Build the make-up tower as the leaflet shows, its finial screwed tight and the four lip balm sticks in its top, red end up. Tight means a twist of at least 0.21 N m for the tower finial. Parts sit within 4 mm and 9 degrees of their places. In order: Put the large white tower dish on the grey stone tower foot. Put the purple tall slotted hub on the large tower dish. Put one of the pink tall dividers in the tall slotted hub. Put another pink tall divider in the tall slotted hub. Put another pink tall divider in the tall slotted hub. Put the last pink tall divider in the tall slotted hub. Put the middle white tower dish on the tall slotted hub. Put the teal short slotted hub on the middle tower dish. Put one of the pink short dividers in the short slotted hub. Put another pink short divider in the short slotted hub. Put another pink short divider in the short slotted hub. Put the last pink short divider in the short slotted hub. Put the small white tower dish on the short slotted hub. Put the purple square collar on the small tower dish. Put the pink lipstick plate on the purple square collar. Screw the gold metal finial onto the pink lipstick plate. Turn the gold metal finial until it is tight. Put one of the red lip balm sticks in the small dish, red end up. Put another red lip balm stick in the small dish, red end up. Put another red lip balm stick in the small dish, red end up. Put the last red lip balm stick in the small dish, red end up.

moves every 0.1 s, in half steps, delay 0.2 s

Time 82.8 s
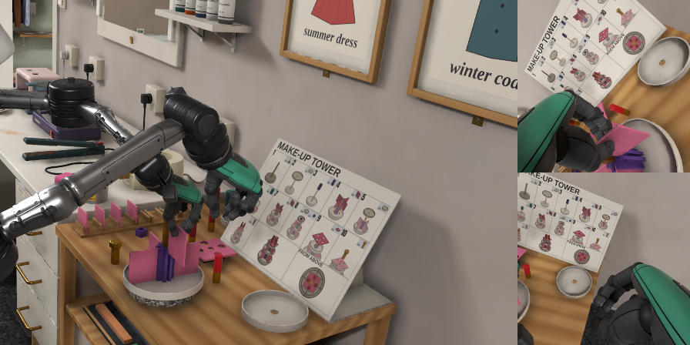C518 R495595493486596526589500546013t515533625i523561625m507561626r490540566l478539559e419585423 L472628539490597523417505445000t515461623i524448625m507447624r490457556l478458551e408579585

L498526502
L498554504
L498564504498502500500
L498560504
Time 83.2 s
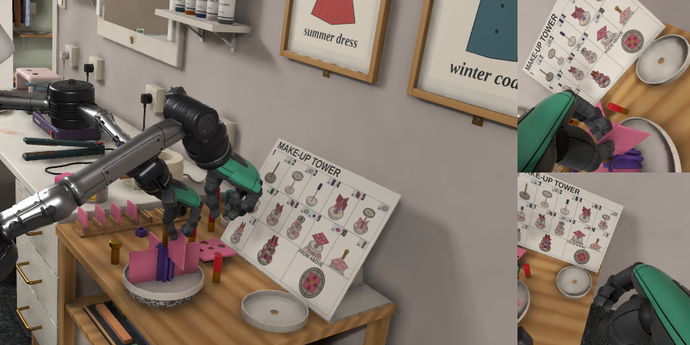C518 R495595493486596526589500546013t515533625i523561625m507561626r490540566l478539559e419585423 L472632540490597523417505445000t515461623i524448625m507447624r490457556l478458551e408580585

L496548502e498536504
L498534500500500498500e498530500
L498518502e500516500
hold
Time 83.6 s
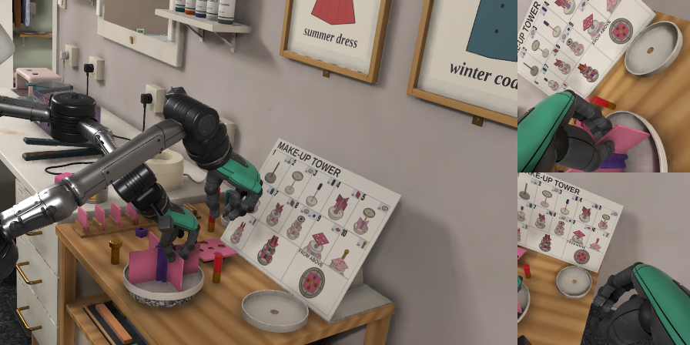C518 R495595493486596526589500546013t515533625i523561625m507561626r490540566l478539559e419585423 L472643540490597522416505445000t515461623i524448625m507447624r490457556l478458551e408588586

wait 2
Lt501493498i499504499m499503499
Lt500499500i500500501m500501500
Lt500501500i500499500m500499500
Lt500502500i500498500m500498500
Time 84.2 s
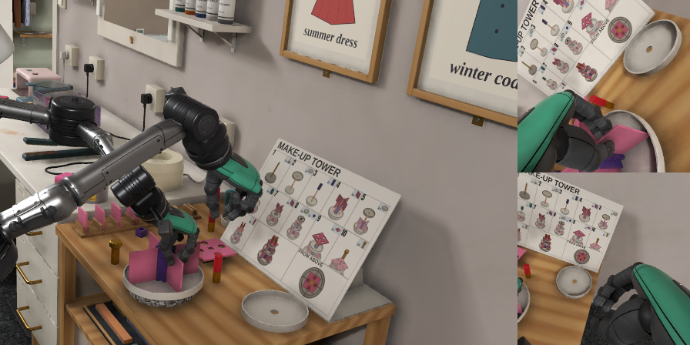C518 R495595493486596526589500546013t515533625i523561625m507561626r490540566l478539559e419585423 L472644540491597523417505445000t515462623i524447626m507447625r490457556l478458551e407590586

Li500497499m500498499
Lt500502500m500497500
Lt500509500i500489499m500490500r500502504l501502503
Lt500515501i500484500m500485501r500501503l500502504
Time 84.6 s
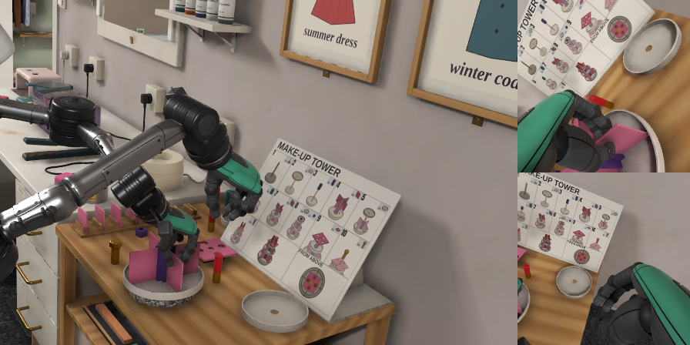C518 R495595493486596526589500546013t515533625i523561625m507561626r490540566l478539559e419585423 L472645540491597523417505445004t514464624i524445625m507445624r490457556l478458551e407590587

Lt500519501i500481501m500482501r500502507l501502507
Lt501516501i500484501m500484501r500501504l500501505
Lt501509500i500490500r500500504l501501505
Lr500500502
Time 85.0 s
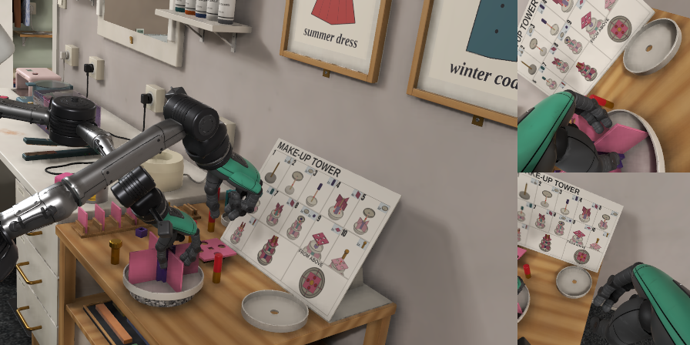C518 R495595493486596526589500546013t515533625i523561625m507561626r490540566l478539559e419585423 L472645540491597523417505445039t514480625i524427626m507427625r490459561l478460557e407590587

Lr500500502
hold
Lr500501501
Lr500501501
L500482500
L500454500
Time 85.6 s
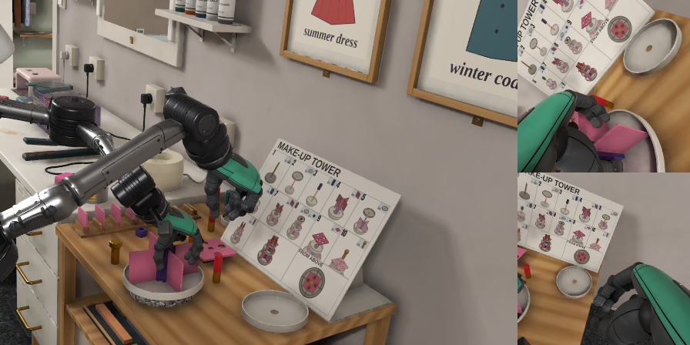C518 R495595493486596526589500546013t515533625i523561625m507561626r490540566l478539559e419585423 L472645540491597523417505445052t515486625i524420625m507420626r490459565l479461560e407590587

L500426500
L498410500500500498500
L498400500500498496500e500438500
L498394500500496494500e496422498
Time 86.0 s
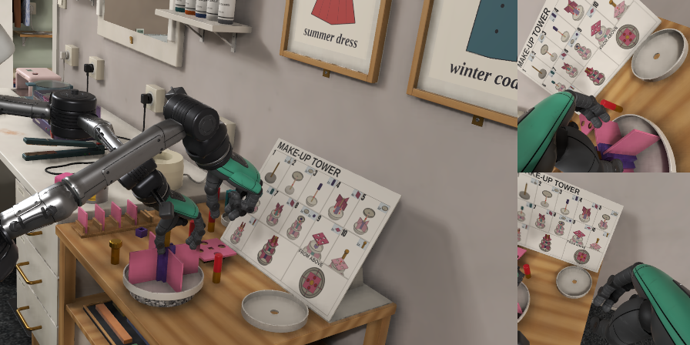C518 R495595493486596526589500546013t515533625i523561625m507561626r490540566l478539559e419585423 L472633540492597522417505445052t515487625i524420625m507420626r490460566l479461560e408586587

L498390502500496492500e490416498
L500392508500496492500e484414498
L503396524500496492500e482426509
L507408546500496492500e481442529
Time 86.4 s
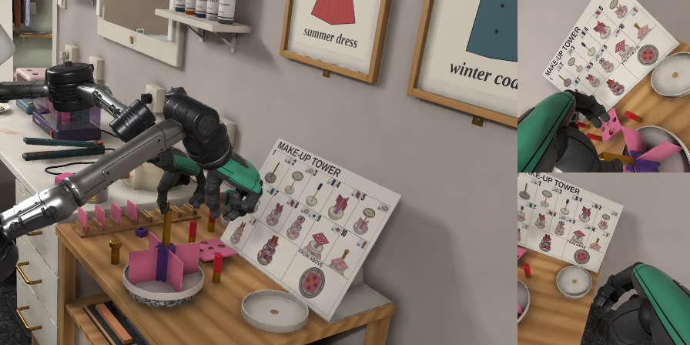C518 R495595493486596526589500546013t515533625i523561625m507561626r490540566l478539559e419585423 L472611541496597522418510443052t515487625i524420625m507420626r490460566l479461560e407571588

R504514510500500496500 L512428570500496490500e475448549
R509538524498500492500 L517452590500496490500e476460561
R515564538498498488500 L519476601500496492500e476482573
R521572545497498482500 L521486605500496492500
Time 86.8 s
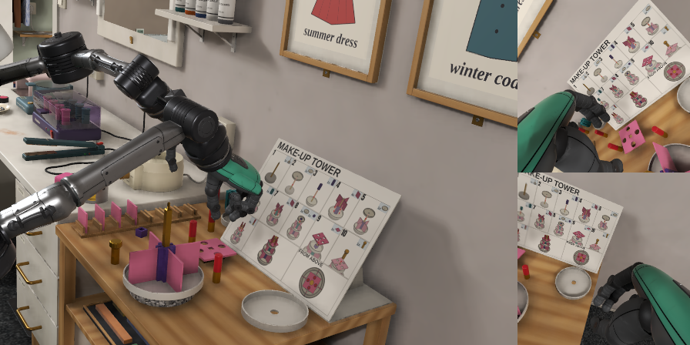C518 R496598494488596526589499546013t515533625i523561625m507561626r490540566l478539559e419584423 L474594552502597522421515441052t515487625i524420625m507420626r490460566l479461560e402557593

R519582549497498480500 L519498607500496494500
R520586551497498478500 L517500608500496494500
R522588551497498478500 L519502605500498492500
R522588551499498480500 L519504605500498492500e470506561
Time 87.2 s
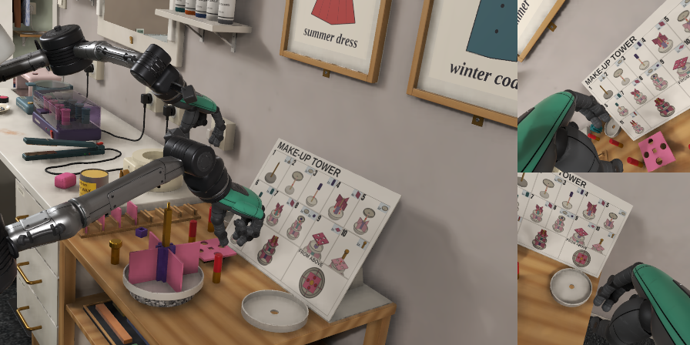C518 R501614504499597523587489548013t515533625i523561625m507561626r490540566l478539559e420588423 L479591574507597522423519439052t515487625i524420625m507420626r490460566l479461560e398555609

R522586551499498480500 L519508607500496492500e474516557
R522586551497498478500e521532525 L519512605500496492500
R522586551497498478500 L519520603500496492500
R522588551497498480500 L517526602500496492500
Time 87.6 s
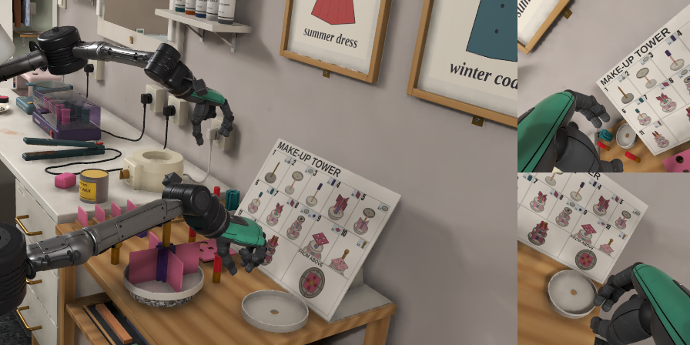C518 R506633515513597521584478550013t515533625i523561625m507561626r490540566l478539559e423595427 L484593597512597521426523437052t515487625i524420625m507420626r490460566l479461560e392558622

R519582545497498482500 L517536600500496492500
R517566538498498484500 L519540597500496490500
R511542524500500488500 L517548594500496490500
R504518510500500494500 L515554592500496492500e479530529
